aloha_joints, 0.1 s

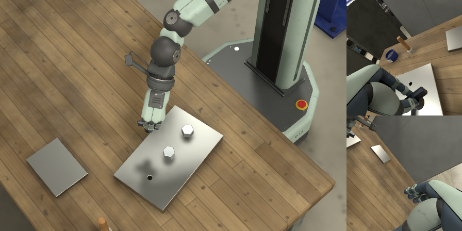R joints 156 22 69 103 74 -23 -11, 456 -92 303, 0 0 -100, 100 0 0, 81, tips 13 -10 103, 18 89 104, 3 90 105, -11 90 102. L joints 133 -5 6 74 27 -25 33, 668 214 123, 9 -10 -99, -75 -66 0, 0, tips 12 -29 104, 14 -44 106, 6 -38 52, -9 -36 47. Torso joints 671. Camera 1050 820 1353, -31 -41 -86, -76 65 -3
[2.316, -0.088, 0.111, 1.285, 0.463, -0.435, 0.579, 0.00, 0.012, -0.029, 0.104, 0.014, -0.044, 0.106, 0.006, -0.038, 0.052, -0.009, -0.036, 0.047, 2.718, 0.389, 1.201, 1.806, 1.299, -0.408, -0.185, 1.00, 0.013, -0.010, 0.103, 0.018, 0.089, 0.104, 0.003, 0.090, 0.105, -0.011, 0.090, 0.102, 0.671]

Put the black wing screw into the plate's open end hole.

[2.155, -0.088, 0.031, 1.008, 0.521, -0.571, 0.602, 0.00, 0.014, -0.041, 0.101, 0.016, -0.032, 0.101, 0.006, -0.038, 0.052, -0.009, -0.036, 0.047, 2.718, 0.389, 1.201, 1.805, 1.300, -0.409, -0.185, 1.00, 0.013, -0.010, 0.103, 0.018, 0.089, 0.104, 0.003, 0.090, 0.105, -0.011, 0.090, 0.102, 0.671]
